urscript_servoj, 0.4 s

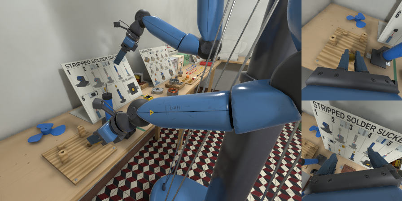R joints 25 -16 131 12 -82 150, 423 -327 269, 58 -4 -82, 8 -99 11, 94. L joints -30 -17 88 -25 -21 -150, 433 55 73, 75 -25 -62, -32 -95 0, 21. Torso joints 845. Base. Camera 234 444 413, 2 -90 -44, -100 -3 2
servoj([0.4409, -0.2836, 2.2919, 0.2099, -1.4282, 2.6222]) # right
rq_move(0) # right
servoj([-0.5156, -0.3041, 1.5362, -0.4353, -0.3676, -2.6126]) # left
rq_move(198) # left
set_torso([0.845])
set_base([0.000, 0.000, 0.0000])

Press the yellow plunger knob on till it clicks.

servoj([-0.5923, -0.3458, 1.8742, -0.2494, -0.6490, -2.8241]) # left
rq_move(223) # left
